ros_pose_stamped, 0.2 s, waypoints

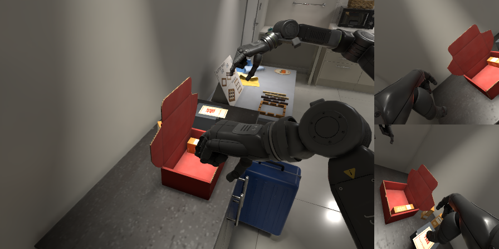R 565 -261 270, 27 21 -94, 74 58 34, 39, tips 15 10 124, 15 84 125, 6 44 74, -10 40 66, -22 39 60. L 522 245 272, 34 -7 -94, -92 19 -35, 41, tips 15 -8 125, 15 -85 126, 6 -44 74, -10 -40 66, -22 -39 60. Base. Camera 451 596 587, 29 -79 -54, -93 -36 2
right_pose: {position: {x: 0.5649, y: -0.2606, z: 0.2699}, orientation: {x: 0.431, y: 0.886, z: 0.156, w: 0.077}}
right_gripper: {position: 0.0391}
right_thumb: {thumb_x: 0.0146, thumb_y: 0.0096, thumb_z: 0.1245}
right_index: {index_x: 0.0151, index_y: 0.0838, index_z: 0.1255}
right_middle: {middle_x: 0.0063, middle_y: 0.0436, middle_z: 0.0738}
right_ring: {ring_x: -0.0098, ring_y: 0.0400, ring_z: 0.0658}
right_little: {little_x: -0.0215, little_y: 0.0387, little_z: 0.0597}
left_pose: {position: {x: 0.5220, y: 0.2445, z: 0.2715}, orientation: {x: -0.622, y: 0.763, z: -0.136, w: 0.112}}
left_gripper: {position: 0.0409}
left_thumb: {thumb_x: 0.0154, thumb_y: -0.0084, thumb_z: 0.1247}
left_index: {index_x: 0.0153, index_y: -0.0851, index_z: 0.1257}
left_middle: {middle_x: 0.0061, middle_y: -0.0436, middle_z: 0.0743}
left_ring: {ring_x: -0.0102, ring_y: -0.0400, ring_z: 0.0664}
left_little: {little_x: -0.0216, little_y: -0.0393, little_z: 0.0600}
base: {forward: 0.0000, left: 0.0000, turn_left: 0.000}

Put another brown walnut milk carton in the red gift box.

right_pose: {position: {x: 0.5633, y: -0.2595, z: 0.2709}, orientation: {x: 0.431, y: 0.886, z: 0.157, w: 0.077}}
right_gripper: {position: 0.0393}
right_thumb: {thumb_x: 0.0148, thumb_y: 0.0098, thumb_z: 0.1245}
right_index: {index_x: 0.0151, index_y: 0.0840, index_z: 0.1255}
right_middle: {middle_x: 0.0063, middle_y: 0.0436, middle_z: 0.0739}
right_ring: {ring_x: -0.0099, ring_y: 0.0400, ring_z: 0.0660}
right_little: {little_x: -0.0213, little_y: 0.0387, little_z: 0.0597}
left_pose: {position: {x: 0.5203, y: 0.2458, z: 0.2719}, orientation: {x: -0.621, y: 0.763, z: -0.136, w: 0.112}}
left_gripper: {position: 0.0412}
left_thumb: {thumb_x: 0.0154, thumb_y: -0.0083, thumb_z: 0.1246}
left_index: {index_x: 0.0149, index_y: -0.0859, index_z: 0.1258}
left_middle: {middle_x: 0.0061, middle_y: -0.0435, middle_z: 0.0741}
left_ring: {ring_x: -0.0106, ring_y: -0.0401, ring_z: 0.0659}
left_little: {little_x: -0.0212, little_y: -0.0393, little_z: 0.0595}
base: {forward: 0.0035, left: -0.0024, turn_left: 0.006}
